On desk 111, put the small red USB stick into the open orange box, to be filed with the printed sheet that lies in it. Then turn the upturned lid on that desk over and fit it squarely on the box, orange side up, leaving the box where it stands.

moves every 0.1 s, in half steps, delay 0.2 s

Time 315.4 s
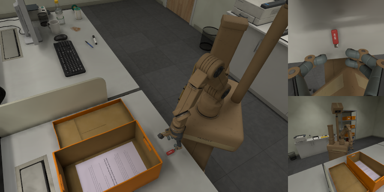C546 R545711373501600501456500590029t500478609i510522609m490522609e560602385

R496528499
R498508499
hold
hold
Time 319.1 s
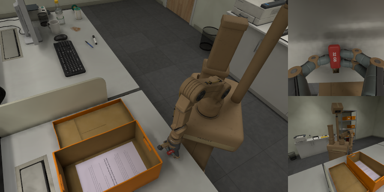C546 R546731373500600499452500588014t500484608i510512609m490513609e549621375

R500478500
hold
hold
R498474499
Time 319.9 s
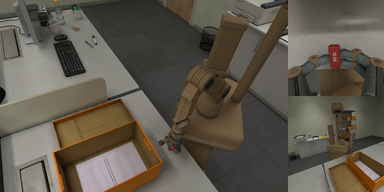C546 R545716372500600499452500588014t500484608i510512609m490512609e557606382

R442420477497486505500
R437424473498486506500
R433430472498484508500
R425440470497482510500
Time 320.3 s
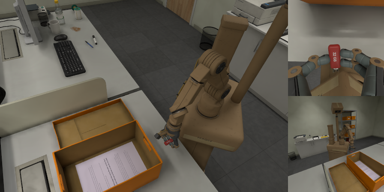C546 R535698368496600497444500583014t500484608i510512609m490512609e564599390

R415452468500480508500
R410474466500478508500
R408498465500476508500
R417532470503476505500
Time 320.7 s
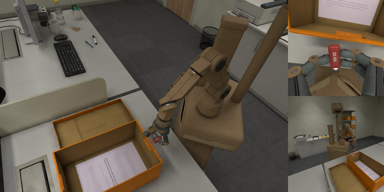C546 R520686363492600496435498576014t500484608i510512609m490512609e562600389

R431564478504478501500
R449584489504478499500
R468594498504480499500
R479600501502482499500
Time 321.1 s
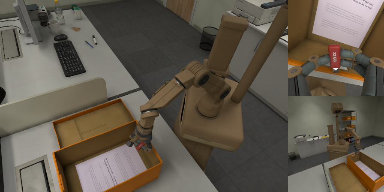C546 R503692356491600496422495563014t500484608i510512609m490512609e549613383

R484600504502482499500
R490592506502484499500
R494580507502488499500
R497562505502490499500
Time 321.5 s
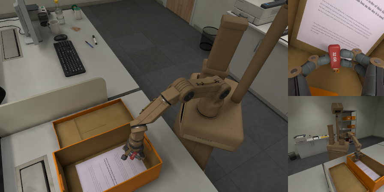C546 R498713357494600498414496551014t500484608i510512609m490512609e541629380

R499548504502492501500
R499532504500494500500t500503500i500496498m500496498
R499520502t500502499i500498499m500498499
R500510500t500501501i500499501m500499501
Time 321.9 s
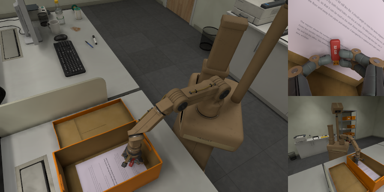C546 R497729358496600500410496543009t500486607i510510608m490510608e538642379

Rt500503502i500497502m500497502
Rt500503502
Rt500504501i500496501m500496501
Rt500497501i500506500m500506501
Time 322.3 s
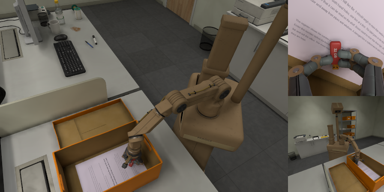C546 R497730358496600499409496542005t500489607i510508609m490508608e538643379

Rt500488502i500514500m500514500
Rt500480501i500518499m500521500
Rt500480501i500520499m500521500
Rt500482502i500510500m500510500
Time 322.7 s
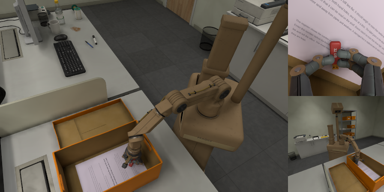C546 R497730358495600499409496542007t500489607i510510608m490510608e538643379

Rt500496501i500502501m500501501
Rt500504500m500496500
Rt500507500i500497501m500496501
Rm500498500
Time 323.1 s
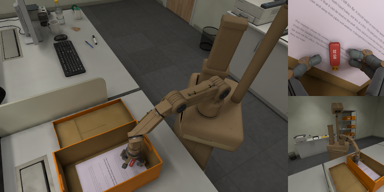C546 R497731358496600499410496542042t500469608i510526609m490526609e538643379

hold
hold
hold
R500498500
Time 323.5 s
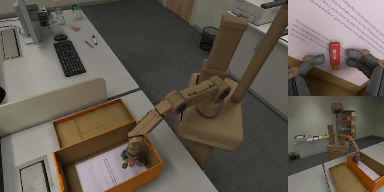C546 R497730358496600499410496542033t500475608i510523609m490524609e538643379

R499484504498504501500
R498468508494510500500
R498446514488520499500
R499426518484526498500
R502408525482534499500
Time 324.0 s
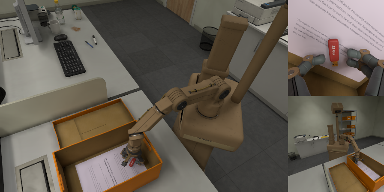C546 R497727359495600497411497546033t500475608i510523609m490523609e538639381

R504394532477540500500
R506392539475544502500
R507396543475548502500
R505412553475550500500
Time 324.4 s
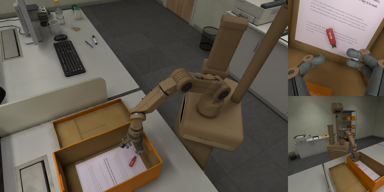C546 R497707364492598484425505566033t500476608i510523609m490523609e541619389

R500430562477552500500
R496456569478554498500
R492480577480554497500
R489500580480554497500
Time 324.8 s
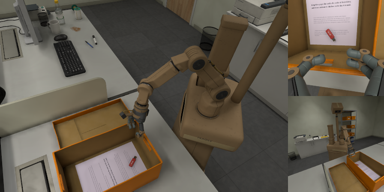C546 R498687376481593470455519587033t500476608i510523609m490523609e552604401

R489514582481554495500
R489526582481554493500
R489532580484554492500
R492536577482554491500
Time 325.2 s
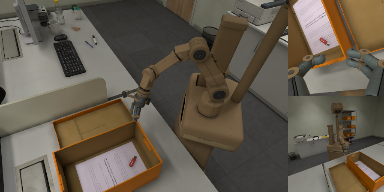C546 R496685393470588465494535593033t500476608i510523609m490523609e554601410

R495540575482554491500
R497544574482554491500
R499546574482554491500
R500552572479554492500
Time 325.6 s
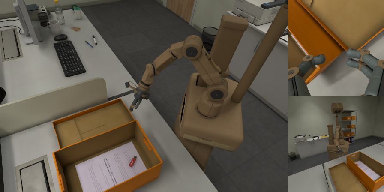C546 R494694413460585466537549579033t500476608i510523609m490523609e550607421

R501558566481554493500
R500568554485544494500
R501572537488532497500
R499566520494518498500
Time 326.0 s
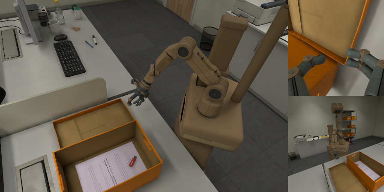C546 R494704427453583470564556553033t500476608i510523609m490523609e548613429

R498552506
R498530499
hold
hold
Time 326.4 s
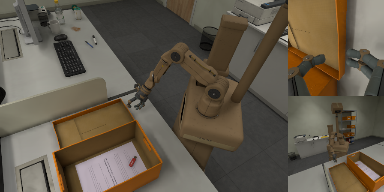C546 R494719432450582472572558539033t500476608i510523609m490523609e543625435

hold
R501500498t500494507i500492504m500492504
hold
Ri500492504m500492504
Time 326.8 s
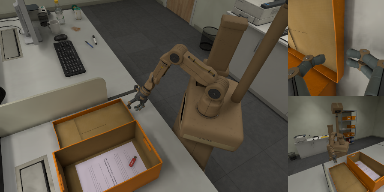C546 R494719432450582472572558540033t500475610i510522610m490523610e543625435

Rt500496503i500492503m500492503
Rt500497503i500491503m500491503
Rt500498502i500491502m500491502
Ri500490501m500491502
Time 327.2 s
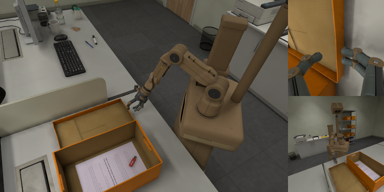C546 R494719432450582472572558540031t500469616i510514615m490514615e543625435

Rt500499501i500489498m500489499
Rt500497502i500488497m500488497
Rt500492503i500490496m500489496
Rt500491504i500493498
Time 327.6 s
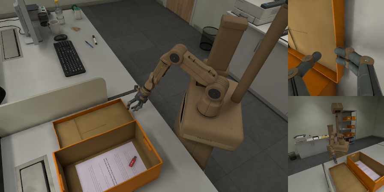C546 R494719432450582472572558540020t500466619i510501615m490501616e543625435

hold
R499502498t500497501
R499518498
R501534498
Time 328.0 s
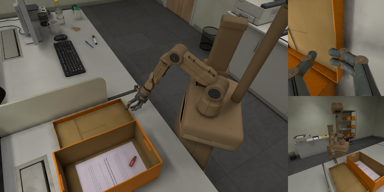C546 R494719432450582472572558540023t500457622i510494613m490495613e543625435

R501540498
R501540498
R501534498
R498524499
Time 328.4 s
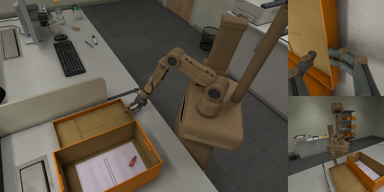C546 R494728432450582472571558540022t500457622i510494613m490494613e541632436

R498512499
R501504498
hold
hold
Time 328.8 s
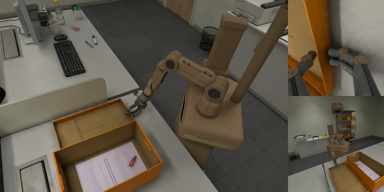C546 R494731432450582472572558540022t500457622i510494613m490494613e540635437

Rt500508500i500496494m500496494
Rt500523500
Rt500522501m500496496
Rt500520500
Rt500519498
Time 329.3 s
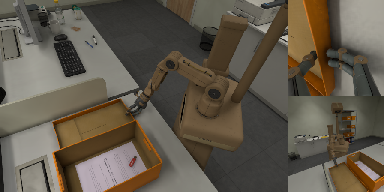C546 R494731432450582472572558540012t500465622i510491609m490492609e540635437

Rt500521495i500499499m500499499
Ri500498499m500498498
Ri500496498m500495497
Ri500494497m500493495
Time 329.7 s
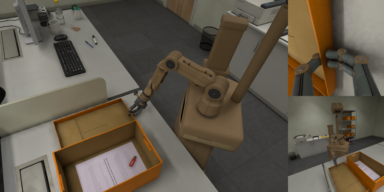C546 R494731432450582472571558540000t500482623i510492608m490492609e540635437

Ri500492496m500491494
Ri500491495m500490493
hold
R500500500501500498500
R505490505503500497500
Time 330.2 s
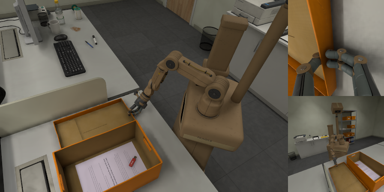C546 R494731432450582472572558540000t500482624i510490608m490490607e540635437

R513478514503498495500
R523460525504498491500
R529446532507498487500i500501499m500502502
R538432537508496486500m500504503
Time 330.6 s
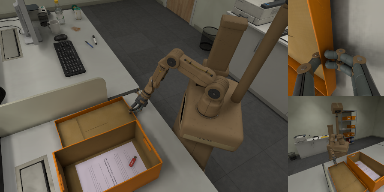C546 R497726436454585474574553542000t500481624i510489608m490488606e543629437

R546422539508496484500i500502499m500506505
R549420542511498480500m500505505
R548418539511498480500i500497498m500503505
R548418537511498480500i500494498m500498502
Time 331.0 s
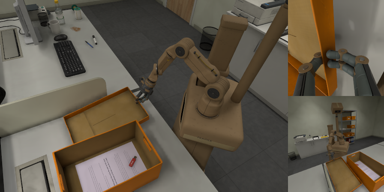C546 R506712444463590478577543546000t500485624i510493608m490493608e549618437

R549416535512498476500
R547414533515496475500
R546412531515496475500
R542410530515496473500
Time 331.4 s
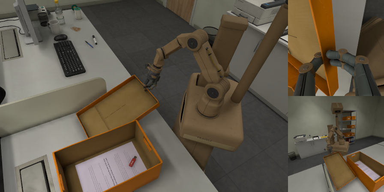C546 R518691453479597488582524552000t500485624i510492608m490495612e561603431

R539410531516496471500
R535408532518496472500i500497500
R529408530518496470500i500496499
R519406530520492470500i500495499
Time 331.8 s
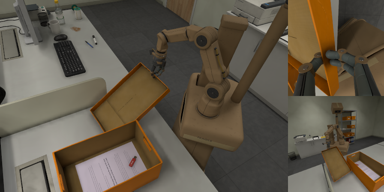C546 R527673460497600498583504555000t500485624i510491608m490495612e565599427

R511408530521488475500i500494498
R504418518520482478500i500493498
R498432506518476480500i500492498m500496498
R493446494515470483500
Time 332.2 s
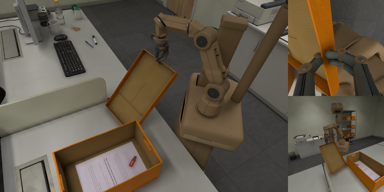C546 R531653467516598515577479560000t500484624i510491608m490495612e565599426

R491456487512468485500
R489460485512468487500i500500499
R486462484511468488500i500501498m500496498
R484462481511468490500i500501497m500495497
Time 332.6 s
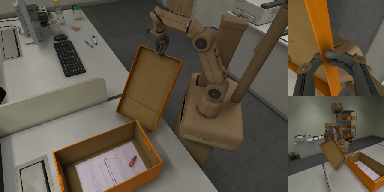C546 R530640466523592532556461573000t500483624i510490608m490495612e562598422

R482462481512468493500i500500497
R482464481514468493500i500497497m500494496
R482464481514466493500i500494499
R481462478512466495500
